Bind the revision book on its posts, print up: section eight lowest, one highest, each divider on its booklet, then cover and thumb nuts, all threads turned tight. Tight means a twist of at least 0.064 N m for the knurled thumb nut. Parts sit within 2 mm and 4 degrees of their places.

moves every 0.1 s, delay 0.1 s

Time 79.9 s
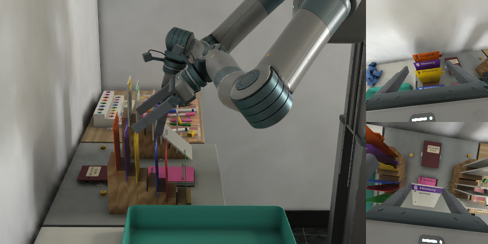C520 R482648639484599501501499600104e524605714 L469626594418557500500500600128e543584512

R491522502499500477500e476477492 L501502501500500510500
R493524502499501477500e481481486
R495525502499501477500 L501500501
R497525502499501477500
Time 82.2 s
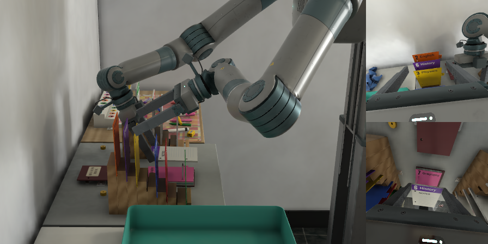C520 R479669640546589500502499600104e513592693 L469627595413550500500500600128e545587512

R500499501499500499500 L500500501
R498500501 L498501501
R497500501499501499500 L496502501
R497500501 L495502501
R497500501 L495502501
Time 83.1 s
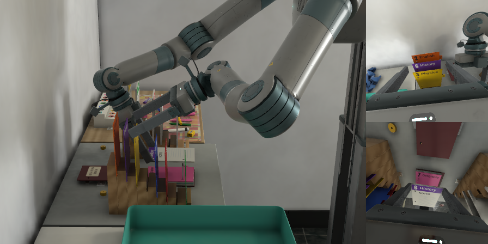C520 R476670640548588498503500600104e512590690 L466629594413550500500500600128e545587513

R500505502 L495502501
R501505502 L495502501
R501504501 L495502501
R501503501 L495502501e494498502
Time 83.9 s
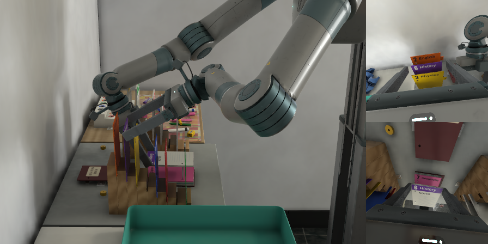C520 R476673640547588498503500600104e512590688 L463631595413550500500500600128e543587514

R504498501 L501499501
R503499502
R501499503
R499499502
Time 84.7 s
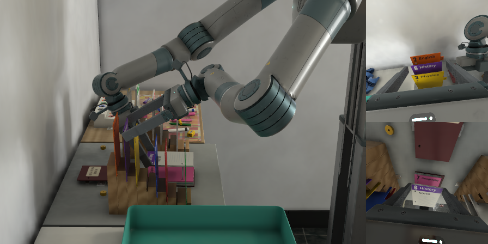C520 R476674640548588498503500600104e512590688 L462631594413550500500500600128e543587514

R505499502
R503499503
R501499503
R499499502
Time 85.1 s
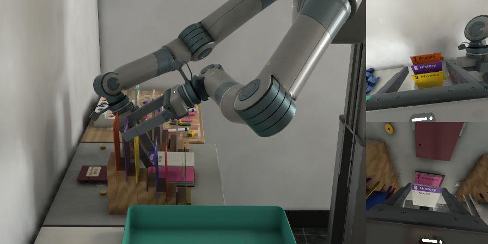C520 R476674641547588498503500600104e512591689 L462631595413550500500500600128e543587514

R498499500
R500499500
R502499500
R503500501
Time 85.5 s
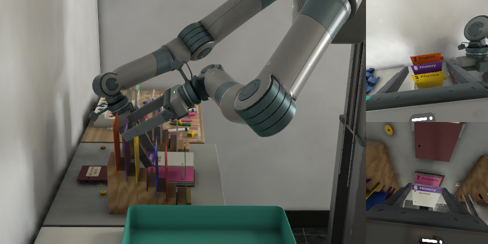C520 R476674640548588498503500600104e512590688 L462631594413550500500500600128e543587514

R503501501
R502501501
hold
hold
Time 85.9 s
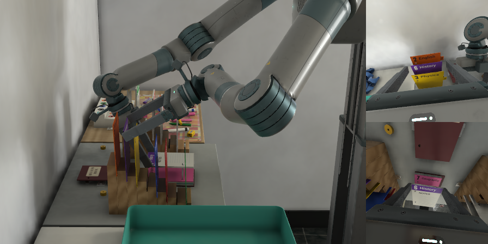C520 R476675640547588498503500600104e512591688 L462631595413550500500500600128e543587514

hold
R501505502
R501512502500500501500
R502519501500500502500
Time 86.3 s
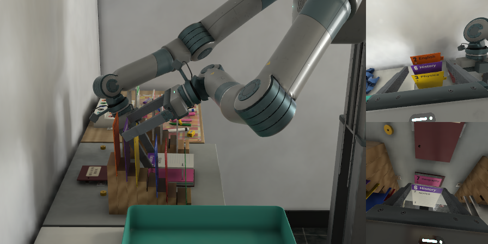C520 R476677641547588498503500600104e512590686 L462631595413550500500500600128e543587514

R502523501
R502520501500500502500
R502513501
R501506501
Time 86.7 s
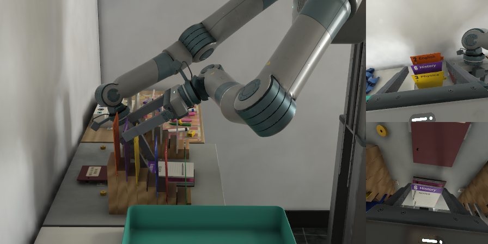C520 R476683641546589499503500600104e513590682 L462631594413550500500500600128e543587514

hold
R502499501
hold
hold
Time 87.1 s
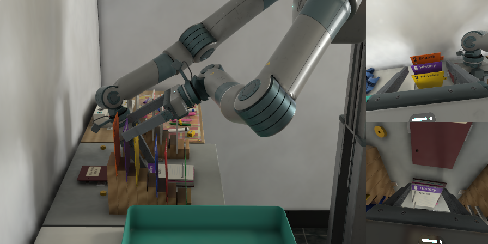C520 R476684640545589499503500600104e513590681 L462631595413550500500500600128e543587514

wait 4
R503498501
hold
hold
hold
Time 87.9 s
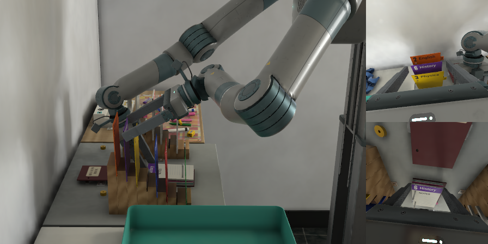C520 R476684640545589499503500600104e513591682 L462631595413550500500500600128e543587514

L503499501500500501500
L504499501500500502500
L504499501499500503500
L504499502
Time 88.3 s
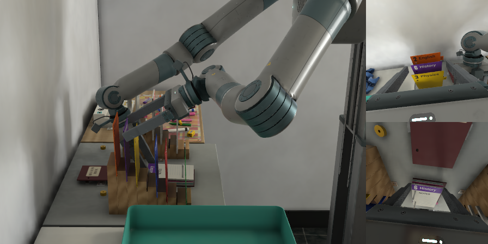C520 R476684640545589498503500600104e513591682 L463631594413549500500500600128e544588514

L503499502500500502500
hold
hold
hold
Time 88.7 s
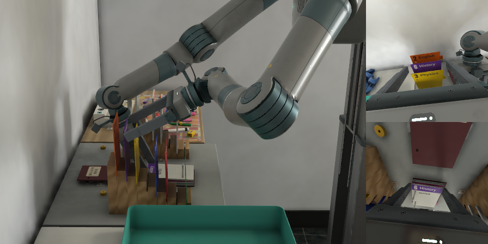C520 R476684640545589498503500600104e513591682 L464631595412547500500500600128e545589514

R502498502500500500524 L501498501500500500468
hold
hold
R502498501 L501499501
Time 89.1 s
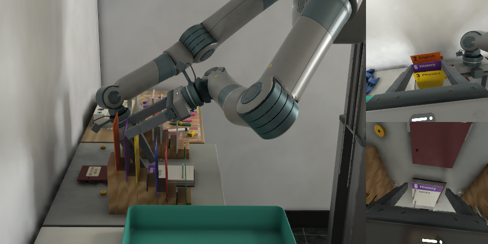C520 R476684640545589499503500600128e513591682 L464631595412547500500499600096e545588514

hold
L500495501
L501490501
R502496501 L501479501
R502492501 L501469501e491487497
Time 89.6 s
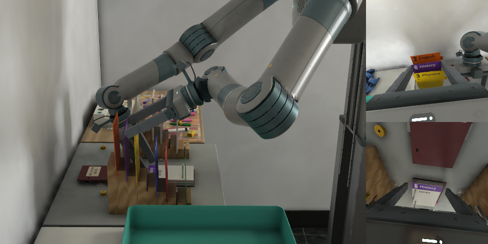C520 R476684640545589499503500600128e513591682 L463628595412547500500499600096e544588513

R502479501500500502500 L501466501e490486497
R502465501499500504500 L501469501e490487498
R503457503500500507500e501510546 L501479502
R504454503500500510500e502508545 L501488502
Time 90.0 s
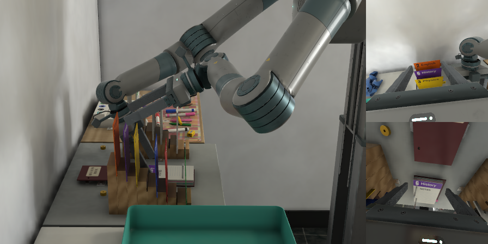C520 R476677640543590498503500600128e514594693 L463619595412547500500499600096e541584512

R507455502500500513500e503507541 L501494501
R510452501500500515500e504506539
R513448501500500518500e500499541
R516443504500500520500e492486546
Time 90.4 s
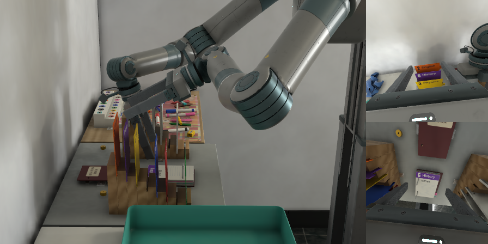C520 R479659640525597499503500600128e515596707 L463617594412547500500499600096e541583512

R520439508500499521500e483470550
R522442520500499522500e480458557 L501499503
R524450535500499522500e486459562 L501499506
R523464550500500522500e500471567 L501499516
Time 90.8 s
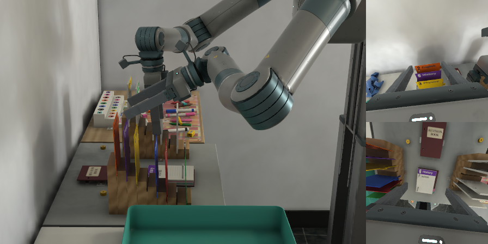C520 R485640645498600500502500600128e510585726 L463617595412547500500499600096e541583512

R519479560500500522500 L501499533
R514490565500500523500 L501499550499500498500
R509496568501499523500 L500501562500500495500e465521559
R505498566501499523500 L500504568500500489500e460515567
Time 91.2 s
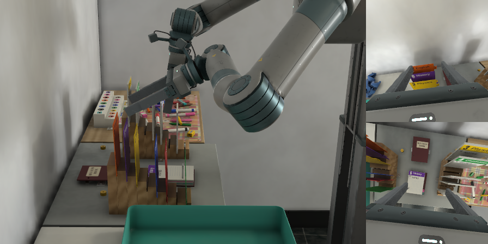C520 R489635663475597500502501600128e518582750 L463617606412548500500500600096e533589525

R502498562501500523500 L500508570500500483500e458509571
R501499554500500523500 L500511567500500478500e461504571
R501499543500500524500 L500514561500501476500e467501566
R501499530501499524500e543511531 L501516548500501475500e475498554
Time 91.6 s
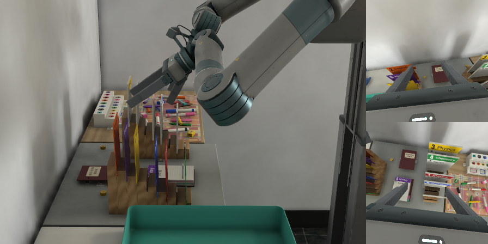C520 R490635684450587500501501600128e532581769 L463621629423564500500500600096e520592548

R502500517501499524500e537518518 L502519532500501475500e482496539
R501502508501500524500e533521509 L502521517500501475500e488495525
R501504502500500525500e528522503 L503523507501501475500e491495516
R501506500500500524500 L504525502501501475500
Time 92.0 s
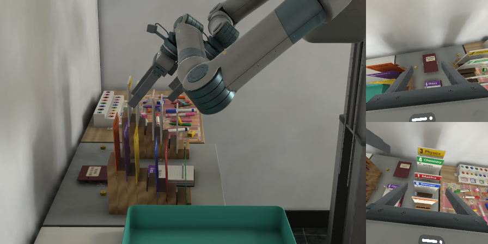C520 R490636690428570500500500600128e544587774 L463627640445584500501501600096e515591559

R501507499500500522500 L506527500501500475500
R502505499500500518500 L507528500500500475500
R502503499500499513500 L508529500500500475500
L509531500500501475500
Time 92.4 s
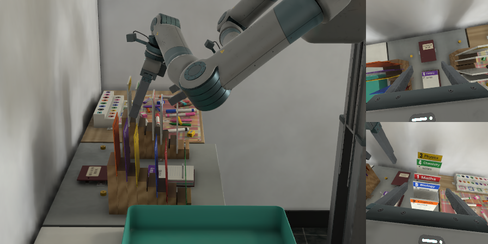C520 R490639690414551500500500600128e551593773 L464637640472596500501500600096e514590564

L511532500500501475500
R501499499500500501500 L513534500500500475500
L515535500500500475500
R501499499 L518536500500500475500
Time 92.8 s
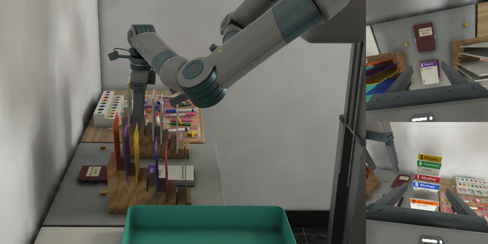C520 R490639690412547500500500600128e552594774 L468648640501600500502500600096e513591571

L519536500500501475500
L521536500500501476500
L522536499500500476500
L521532499500500480500
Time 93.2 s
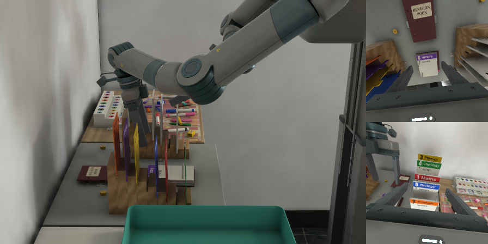C520 R490639690412547500500500600128e552594773 L474661641530595499503500600096e513592582

L517524499500500485500
L511514499500500491500
L506506499
hold
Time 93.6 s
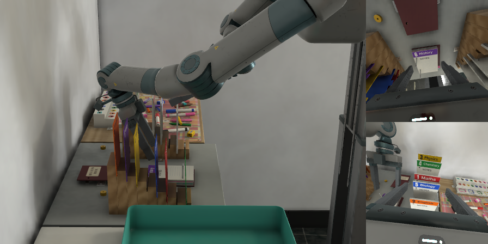C520 R490639690412547500500500600128e552594773 L479669641547588499502500600096e513591589

hold
hold
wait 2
R500500498
L501499498
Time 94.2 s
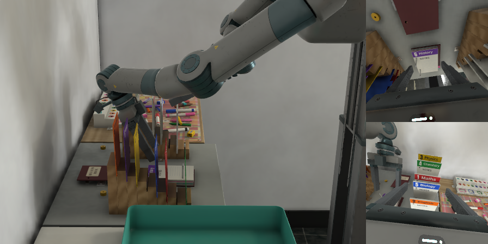C520 R490639690412547500500500600128e552594773 L479669641547588499502500600096e513591589

R500500497
hold
hold
hold
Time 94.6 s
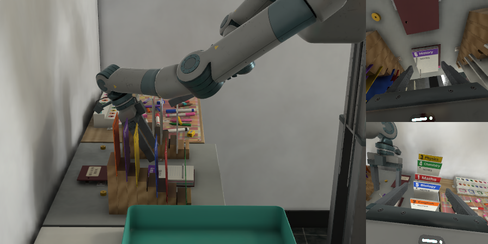C520 R490639689412547500500500600128e552594773 L479669641547588499502500600096e513591589

L502499499500500500532
hold
hold
hold
hold
